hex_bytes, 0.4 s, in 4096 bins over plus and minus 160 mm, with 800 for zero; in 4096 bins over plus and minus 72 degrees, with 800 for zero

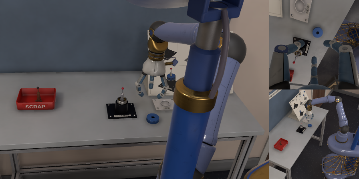R 116 655 1003, -1 100 1, -7 0 -100, 62, tips 0 -39 147, 33 19 146, -34 20 146. Camera 792, 4 54 84, 100 -8 0

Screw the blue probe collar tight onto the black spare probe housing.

8F1842B377FC80980C8F8800800800800800800800800800
